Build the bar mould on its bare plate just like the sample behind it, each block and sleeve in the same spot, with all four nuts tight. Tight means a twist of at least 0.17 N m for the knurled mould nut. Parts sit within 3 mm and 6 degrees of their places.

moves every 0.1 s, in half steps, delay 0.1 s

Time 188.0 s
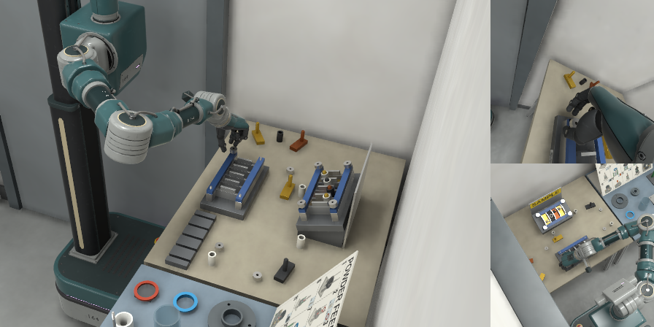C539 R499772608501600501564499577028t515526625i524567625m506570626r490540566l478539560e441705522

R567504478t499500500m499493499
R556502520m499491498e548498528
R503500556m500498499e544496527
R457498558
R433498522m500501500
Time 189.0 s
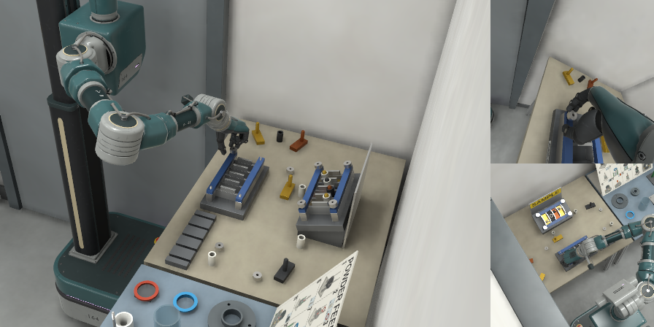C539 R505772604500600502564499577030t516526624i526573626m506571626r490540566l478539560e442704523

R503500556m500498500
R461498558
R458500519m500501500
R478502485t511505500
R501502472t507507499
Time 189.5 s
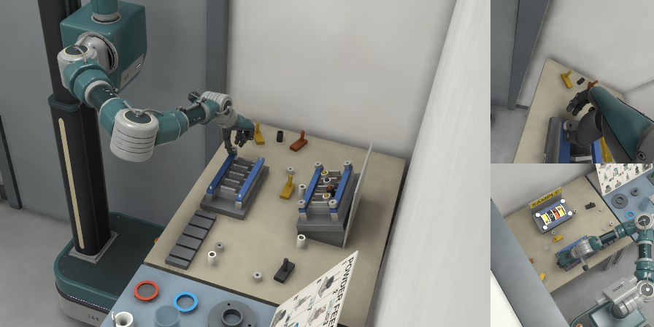C539 R504773610500600501564499577028t513523625i524567625m506567625r490540566l478539560e445704524

R503502484t501502499
Rt499500500
hold
hold
R498500501498492501500t500505500i500495500m500496500
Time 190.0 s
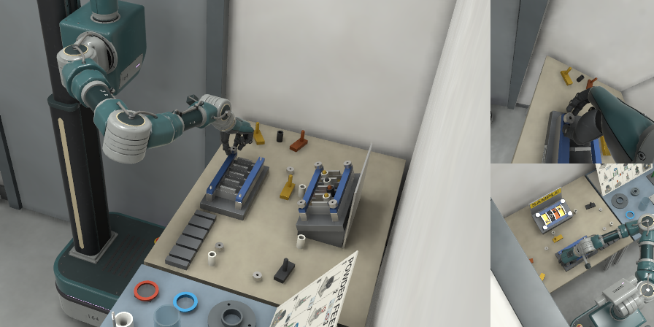C539 R505773607500600501564499576026t515526624i524567625m506567625r490540566l478539560e444704523

R500502500498486501500t500505500
R500502500500488500500t500505500i500495500m500496500
Rt500504500i499500500m500495500
Rt500504500i500501500
Rt500504500m500501500
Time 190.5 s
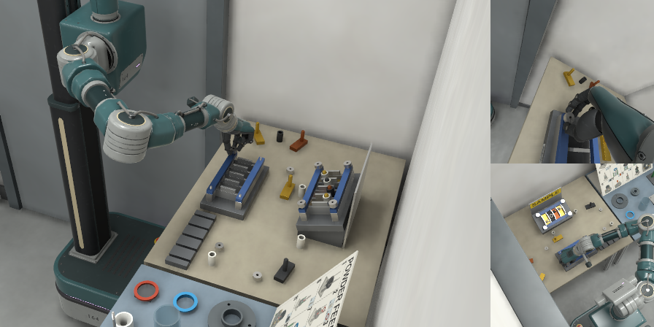C539 R505773607500600501559499581016t515532625i524565626m506563626r490540566l478539560e444704523

Rt500507498i499493498m500496498r500500499l501500499
Rt501514495i498489497m500492496r500500497l501500497
Rt501515494i498488497m500490496
R499500503500514500500t501516494r500500497
R496500506498542501500r500500497l501500498
R496500506498566501500t502518493i498489496m499491496l501500498
R498500505500580500500t504520492i498488496m499489495r500500497l500500498
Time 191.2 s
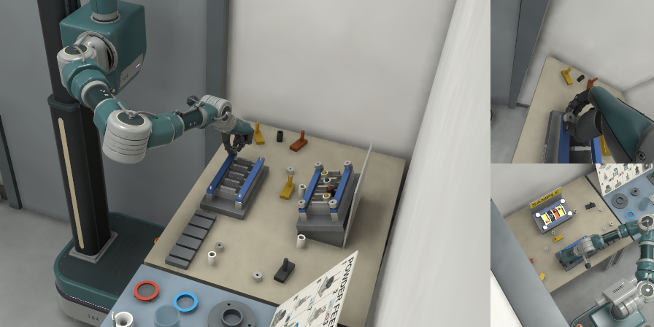C539 R504774607500600500572500569013t513534624i524562626m506562625r490540562l479540556e444705523

R499500504502576499500t506521492m500488495r500501497l500500498e502578506
R501498504501548497500t508521492m500488495l500500498
Rr500501497l500501498
Rt510522492r500501498l500501498
R499498503
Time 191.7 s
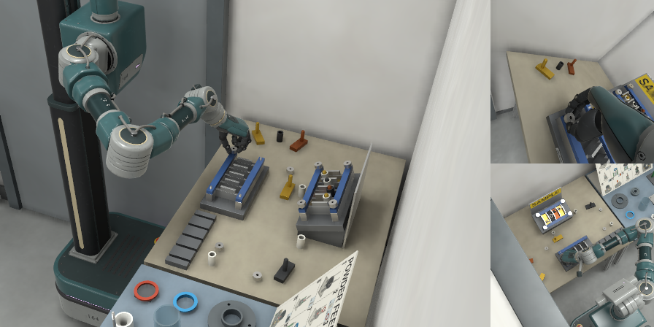C539 R504774607500600501594499534012t510534623i525561625m506561625r490541558l478540553e445715524

Rt511522491r500501499l500501499
R499500503498520501500
R499500504498546501500
R499500504500566500500t511522492i497488496r499501499l500501499e541520532
R499498504500570500500
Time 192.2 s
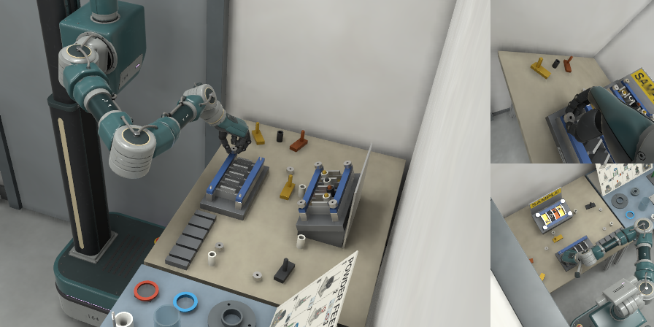C539 R504774607500600501599500516012t511534623i525561625m506561625r490542556l478541552e449718528

R500498506500552500500t513523492m500490496r500501499
R498498507500526500500
hold
hold
R500500506498526501500
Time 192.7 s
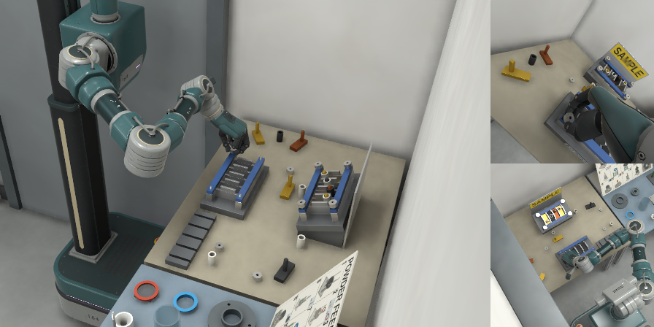C539 R504774607500600501599500486012t514533624i525561625m506560625r490543555l478542551e454720531

R501500508498550501500
R503500509500564500500e548522551
R503500508500562500500e543520548
R502500506500542500500t512524490
hold
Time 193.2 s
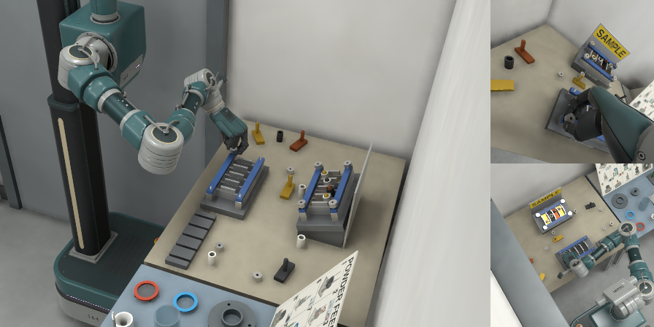C539 R505774608500600501585501448009t521535624i524558625m506562625r490543555l478542551e463725541

Rt497514494i498494497m500488494
Rt491507497i499494497m500491496
hold
R491500505498512501500t491508497i499492497m499490496e510494509
R491500503501534502500e525478523
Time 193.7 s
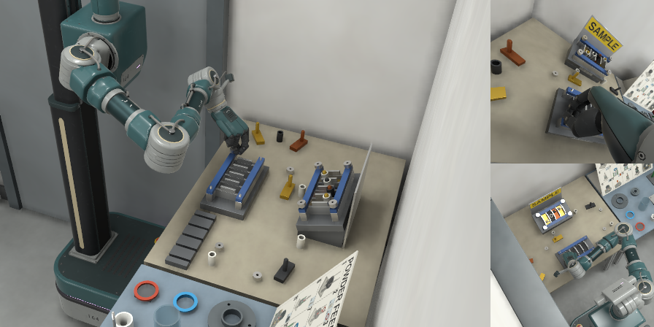C539 R506774608500600501583500444000t527548619i523557624m506559624r490543555l478542551e464725542

R490500501501552502500e536470536
R492500501499560503500t492508497i499491497e539470544
R490500501499548503500t492508497m500488495e530476536
R490500501499526503500e516486520
Rt493509496i498492497m500486494e505498507
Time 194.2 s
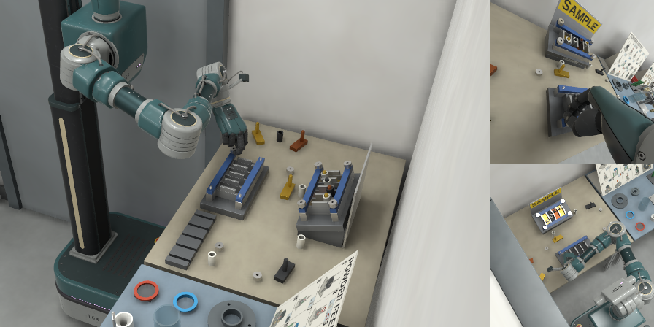C539 R506774608501600501554501416000t525549619i523555624m506562626r490543555l478542551e471718550

hold
hold
Rt494506497i499494498m499488494r500500501l501499501
Rt492494501i500502500m499495497r500498503
Rt490481504i501511501m499504499r500498506l501497505
Rt490476505i501514502m500507500r500498509l501498508
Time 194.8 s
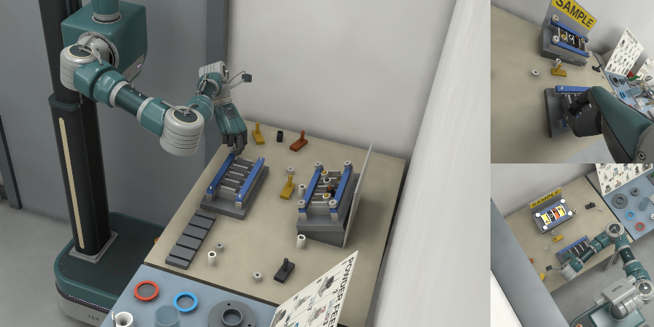C539 R506774608501600501553500415000t525547619i523558624m506562625r490541558l479541552e471718550

Rt488473505i501512501m500508500
Rt486472505m500505500
Rt492487501i500501500m500501500r500500502
Rt499500500
Rt503506500
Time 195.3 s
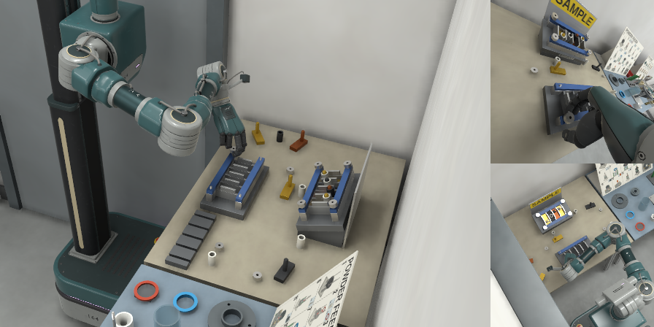C539 R504774608499600501553501415035t512519624i524569625m506569625r490540566l479539559e471718550

hold
hold
hold
R498500501500464500500e489464474
R498500501500428500500
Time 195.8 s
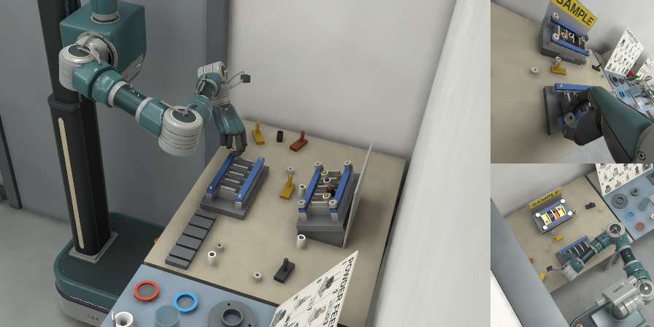C539 R505774608499600501559501419029t515524625i524568625m506569625r490540566l479539559e471717549

R497498497498408501500
R497498499498406501500e443466429
R500498500500404500500
R499498503500404500500e431466431
R498500501500404500500
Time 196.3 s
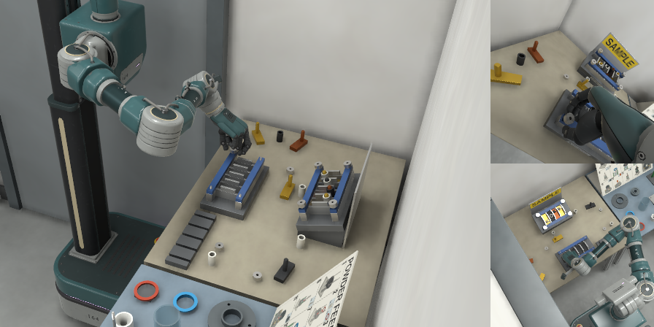C539 R504774607499600500599501487029t515524625i524568625m506569625r490540566l479539559e457707533

R498498501500404500500
R500498500502404499500e444462461
R500500500502408499500
R500498500502420499500
R500498500502432499500
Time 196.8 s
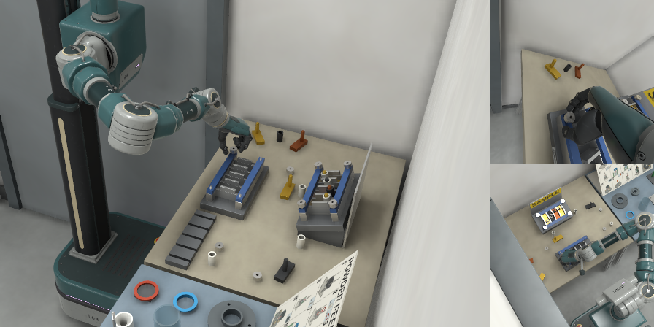C539 R504774607500600499580500561029t515524624i524568625m506569625r490540566l479539559e447697525

R500496500502440499500
R502498499502460499500
R501498502500482500500
R499500503
hold
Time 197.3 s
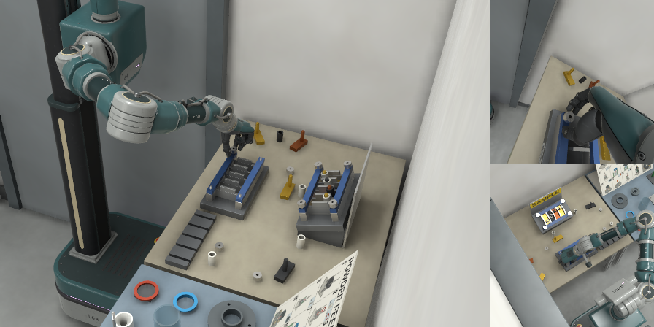C539 R505773607501600500559499581029t515524625i524568625m506569625r490540566l479539559e447692526

R499500503500500500500
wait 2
R498500505t500505500i500495500m500495500
hold
R498498507501500502500t500505500i500495500m500495500
Rt500505500i500494500m500495500
Rt500504500i500494500m500495500
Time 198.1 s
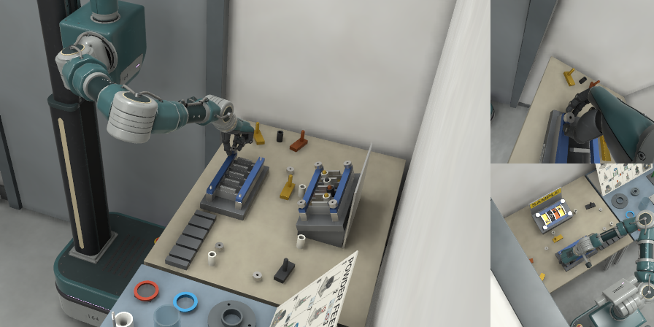C539 R505773608500600501559499581019t515530625i524563626m506564625r490540566l479539559e447693526

Rt500505500i500494500m500494500
Rt500506498i499497498m500497498r500500499
Rt501515495i498493497m499494496r500500497l500500498
Rt502523491i497489495m499490494
Rt503524491m499489495r500500497l500500497
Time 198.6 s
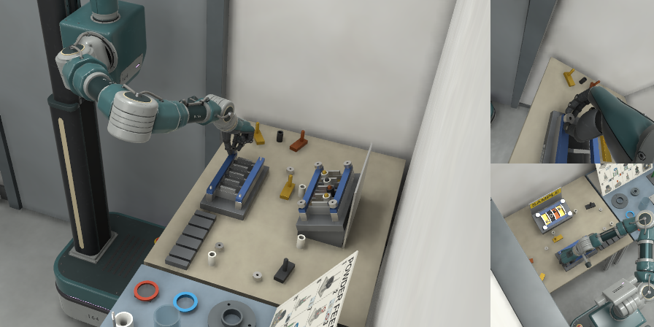C539 R505773608500600501559499581013t515533624i524561625m506561625r490540564l479539558e447693526

R499500503499504498500i498487495m500488495r500500497
R497500503500522500500r500500497l501501498e490520491
R497500503500544500500r500500497l501501498e483550483
R497500503500562500500i497488496r500500497l500501498
R497500503500574500500
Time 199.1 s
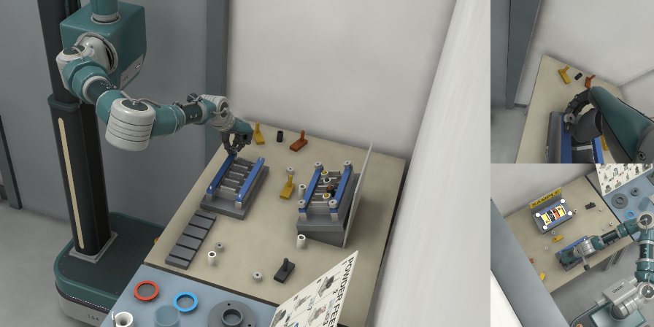C539 R504774607500600501577500564012t512533624i525560625m507562625r491540560l479540554e445700524

R499500504500572500500t507522491r500501497l500500498
R501498502499548498500
R500498500499520498500t510522492m499485494l500501498
hold
Rr499501499l500501499
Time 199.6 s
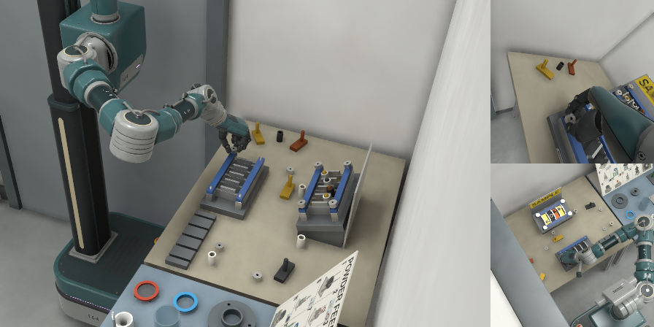C539 R504774608500600501594499535012t512533624i524559625m507562626r491541557l478541552e447705525

R500500500
R500500500498520501500
R499500498498546501500t510523491i498490496r500502499l500500499
R499500498500566500500
R498500501500570500500
R497500503500552500500e535514528
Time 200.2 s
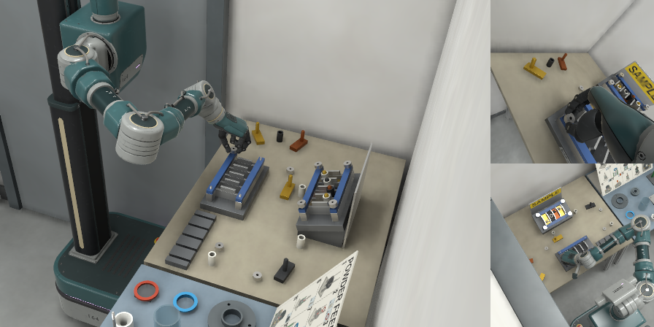C539 R504774607500600501600500504012t512533623i526560625m507561626r490543556l478542551e453710530

R499500503498526501500t512523492i496488496
hold
Rt514523491i496487495
hold
R498500505500508500500
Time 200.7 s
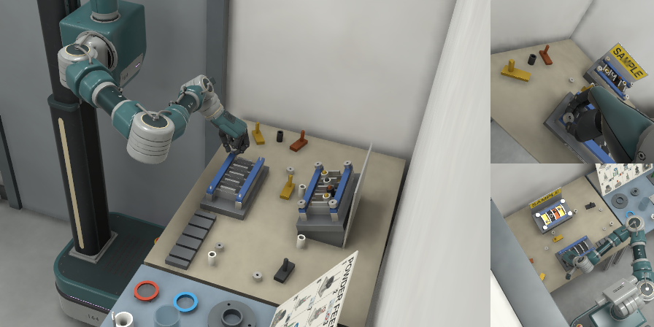C539 R504774607500600501599500487011t512534624i525561626m507559625r490543555l478542551e456710532

R498500507500530500500
R499500509500552500500t513523491i496484494m499491495e541512536
R499500509500564500500
R498498507500560500500
R499498504500538500500
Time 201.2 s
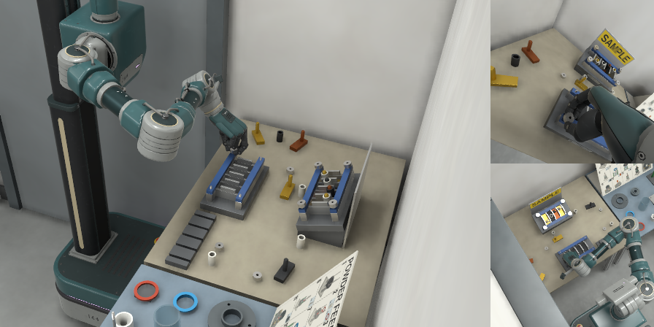C539 R504774607500600501589500454012t516533624i525561626m506560625r490543555l478542551e464714540

Rt505522491i496487494m500488494
Rt498517493i497488495m500486493
Rt490512495i498491497m500489496
Rt491505498m500491496
Rt491501500i499494498m500493497r500499501l500500501
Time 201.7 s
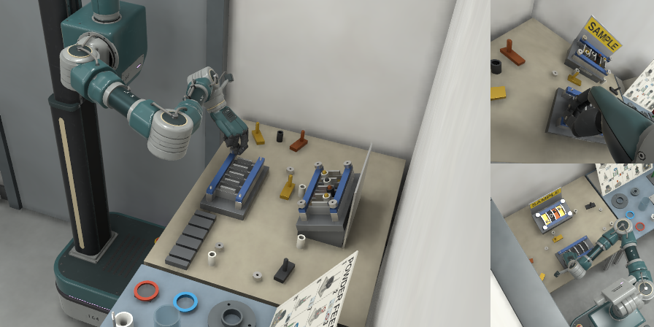C539 R505774608500600501583500444000t528549618i524557625m505559624r490543555l478542551e465715542

Rt489490503i499502499m501501499r500500504l500499503
Rt490478506i500510501m501508501r500499506l500499505
Rt490475506i500511501m501509501r500498506l501498505
Rt487472506m501509501r500499504
Rt486478503m500504500r500500503l500500502
Rt494495501m500501500r500500502l500500502
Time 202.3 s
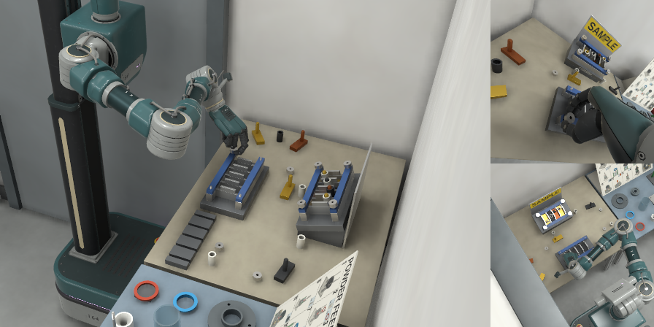C539 R504774608500600501583500444030t517524624i524568626m506569625r490541563l478540557e465715541

Rt499503500r500500502
Rm500499500
Rr500499501l501500501
Rt501502500r500499501
hold
R499500503l500499501
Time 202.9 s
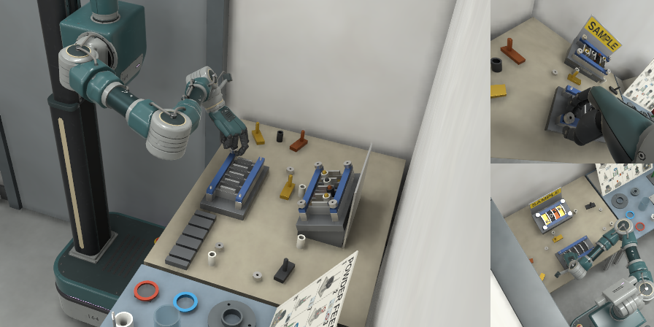C539 R504774608500600501583501444029t515525625i524569626m506569625r490540566l479540559e465715541

R501492502500498500500t500499500i500501500m500502500
R507470502500492500500
R528452501500478500500i500501500m500501500
R568452499498444501500e477450470
R601466498498414501500
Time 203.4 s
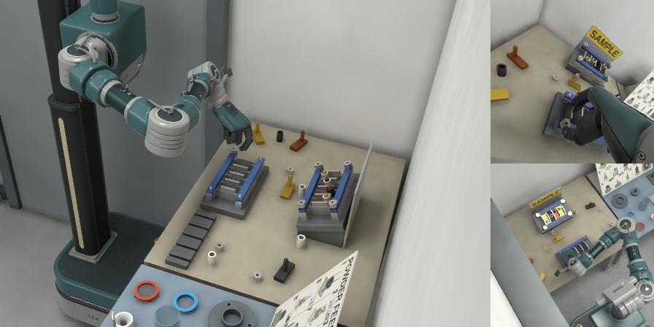C539 R513766607499600500595501467031t514524625i524570626m506570625r490540566l479539560e463709539

R614482493500404500500
R611494495500406500500
R601502496501414497500
R589510498501424497500
R578516498501432497500e522496520
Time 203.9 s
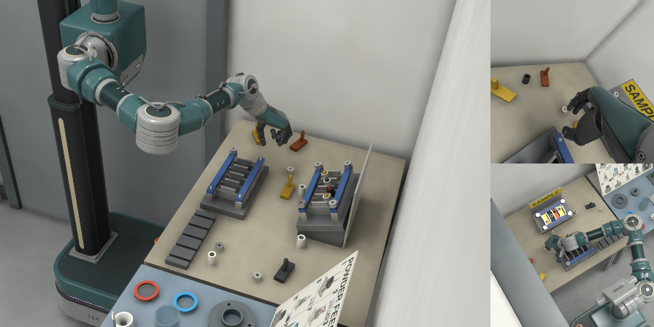C539 R538766606499600500592501539031t514524625i524570626m506570625r490540566l479539560e460706536

R570530499501440497500
R555556500501454497500
R532584501502470499500
R513584502502486499500
R503564503
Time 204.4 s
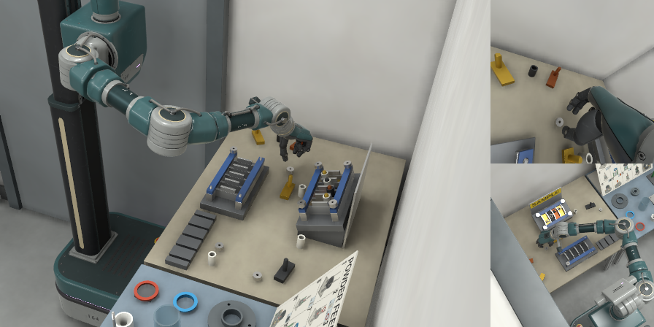C539 R549780605500600501577499564031t514524625i524570626m506570625r490540566l479539560e466715542

R499534503
hold
hold
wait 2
R497508503e503500503
R497518503
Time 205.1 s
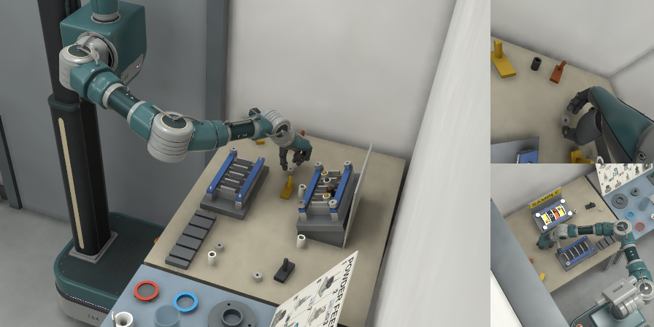C539 R549784605500600501577499564031t514524625i524570626m506570625r490540566l479539560e466717543

R497524503
R499524503
R498518501
hold
hold
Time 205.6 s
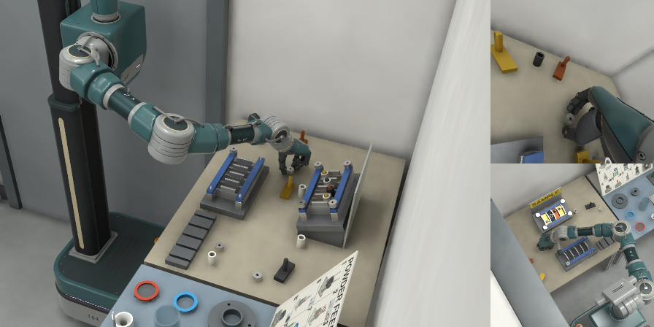C539 R548789605500600501577499564031t514524625i524570626m506570625r490540566l479539560e466720543

R499498503
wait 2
Rt501506500i500494500m500495500
hold
Rt500506500i500494500m500495500
Rt500505500i500493500m500495500
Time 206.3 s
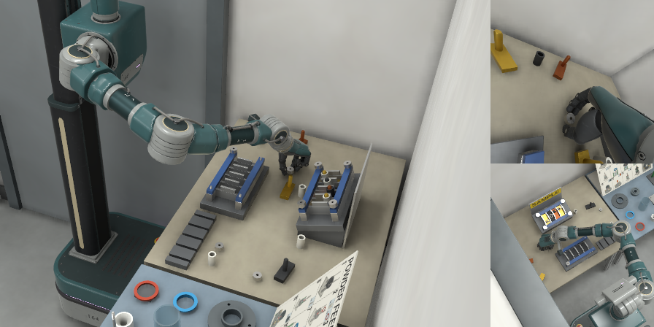C539 R548789605500600501577499564022t515529625i524565626m506566625r490540566l479539560e466720543

Rt500505500i500494500m500495500
Rt500505500i500493500m500495500
Rt500503499i500497499m500499499
Rt501507497i499496498m500498498r500500499l500501499
Rt501512496i498494497m500496498r500500497l501500497
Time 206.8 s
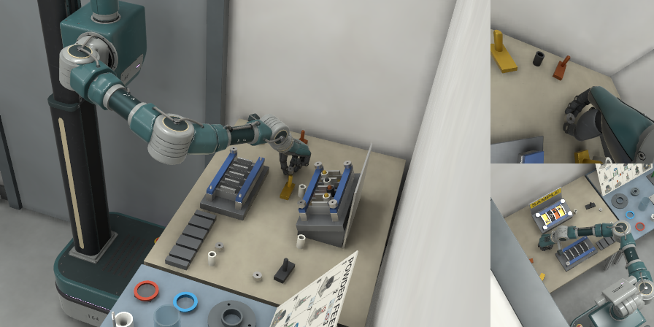C539 R549789605500600501577499564016t515530625i524560626m506562625r490540566l479539560e466720543

Rt502514496i498493498m500495498
Rr500500497l501501497
Rt502512497r500500497l501500497
Ri499492497
Rr500500497l500500498
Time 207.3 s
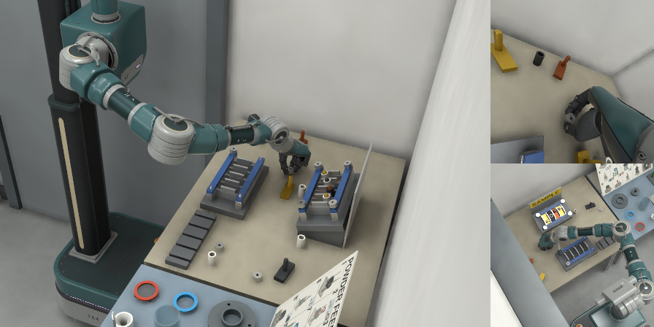C539 R548789605500600501577499564014t515532624i524560626m506562625r490540561l479539555e466720543

hold
R499494503i499493498r500501497l500500498
R499474503
R499450503l500501498
R496430501r499501498
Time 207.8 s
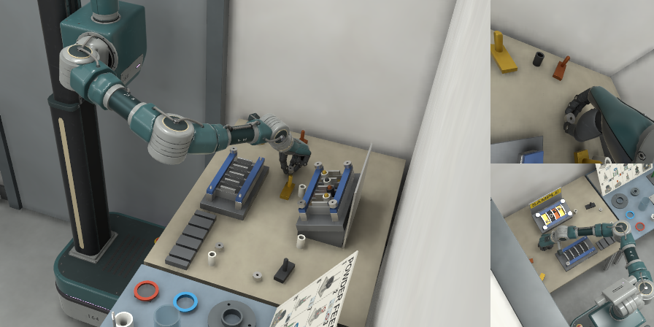C539 R549786605501600501577499564014t515532624i525560626m507562625r491541558l479539553e466717543

R492420501500498500500e495458487
R479418488e482454474
R459426474500496500500r500502499l500501499e467460461
R431450456500494500500e446474445
R414474444498492501500
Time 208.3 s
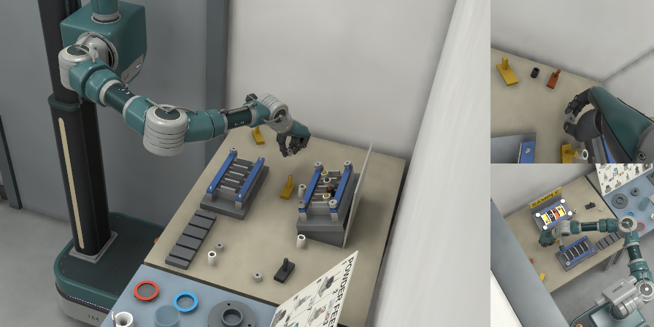C539 R543768602501600501576498566014t515532624i525560626m507562625r490542556l478541551e459707534

R401492437499492503500
R401496436501492502500
R399502436501492502500
R401502436500490500500e397502450
R399500436498490501500e393500457
